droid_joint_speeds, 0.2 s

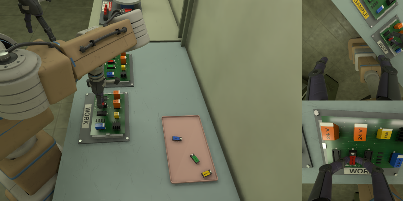R joints 87 5 -119 96 -61 -6 -39, 323 -112 43, -1 -1 -100, -77 -63 2, 11, tips 0 -14 145, 0 13 146. L joints 125 18 -108 121 -67 25 -77, 310 149 274, 0 0 -100, 0 -100 0, 126, tips 0 75 146, 0 -74 147. Torso joints 615. Base. Camera -62 -591 724, 57 34 -74, 56 -83 5

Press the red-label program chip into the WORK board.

[-0.03, -0.01, -0.02, -0.04, 0.02, -0.01, -0.02, 1.00, 0.000, 0.000, 0.000, 0.000, 0.000, 0.000, 0.00, 0.00, 0.00, 0.00, 0.00, 0.00, 0.00, 0.00, 0.000, 0.000, 0.000, 0.000, 0.000, 0.000, 0.000, 0.000, 0.000, 0.00]
